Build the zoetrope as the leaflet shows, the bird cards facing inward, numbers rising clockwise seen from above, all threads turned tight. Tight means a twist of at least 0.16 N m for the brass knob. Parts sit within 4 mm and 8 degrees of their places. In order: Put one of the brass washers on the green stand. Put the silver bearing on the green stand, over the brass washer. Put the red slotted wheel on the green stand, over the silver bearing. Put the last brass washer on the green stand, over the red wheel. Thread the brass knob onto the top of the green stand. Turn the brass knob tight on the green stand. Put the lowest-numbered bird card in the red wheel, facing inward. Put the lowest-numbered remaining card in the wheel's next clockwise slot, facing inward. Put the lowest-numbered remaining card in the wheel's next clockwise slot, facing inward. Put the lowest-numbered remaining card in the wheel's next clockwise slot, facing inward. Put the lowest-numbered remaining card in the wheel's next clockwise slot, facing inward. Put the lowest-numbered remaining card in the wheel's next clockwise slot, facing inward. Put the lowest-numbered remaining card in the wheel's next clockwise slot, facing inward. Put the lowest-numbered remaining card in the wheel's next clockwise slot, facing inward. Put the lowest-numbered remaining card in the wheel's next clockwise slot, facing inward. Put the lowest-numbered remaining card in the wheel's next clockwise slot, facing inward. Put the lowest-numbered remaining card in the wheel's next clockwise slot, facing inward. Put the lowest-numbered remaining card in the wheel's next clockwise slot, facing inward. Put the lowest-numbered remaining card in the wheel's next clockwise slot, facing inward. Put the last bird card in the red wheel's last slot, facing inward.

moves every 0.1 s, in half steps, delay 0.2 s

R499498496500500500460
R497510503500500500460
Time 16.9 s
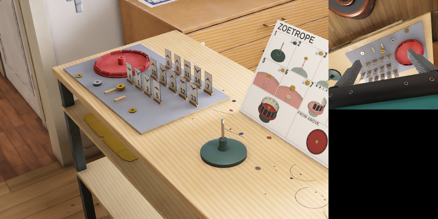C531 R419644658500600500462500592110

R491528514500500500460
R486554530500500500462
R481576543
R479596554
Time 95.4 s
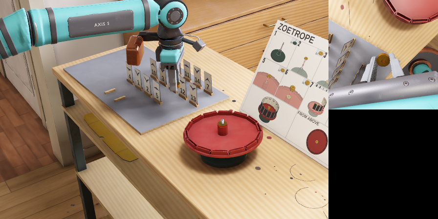C531 R495691598500600501479500402029

R588500380
R582504389
R572508402
R553514428
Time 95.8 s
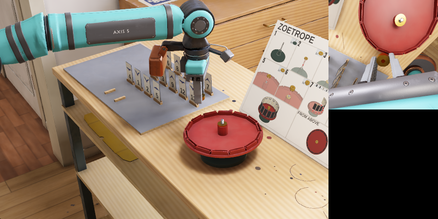C531 R511691576500600501479500402029

R535520453
R516514478
hold
hold
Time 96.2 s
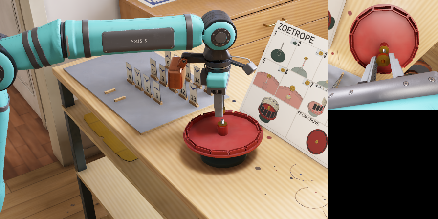C531 R522693562500600500479500402029

R498498500
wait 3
R497496503
R497496505
hold
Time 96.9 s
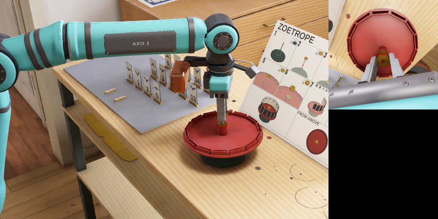C531 R523694560500600500479500402029

R497498503
hold
hold
hold
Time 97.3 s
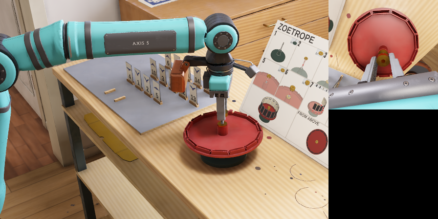C531 R523695561500600500479500402029

R498498500
R498502500
R498506502
R498510502
R497510503
R496510501
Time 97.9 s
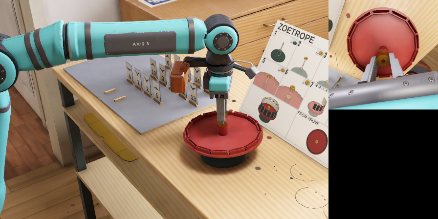C531 R523695561500600500479500402029

R496510501
R498510500
R498506500
R498496500
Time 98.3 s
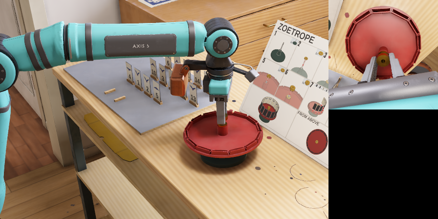C531 R523698561500600500479500402029

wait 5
R498498502500546500500
R498500502500590500500
R498500502500620500500
R500500502500626500500
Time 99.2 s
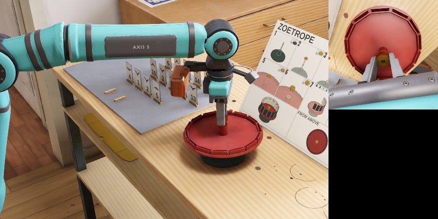C531 R523698561500600500472500404029

R500500502500628500500
R500500500502628498500
R500500500502628498500
R500500500500628498500
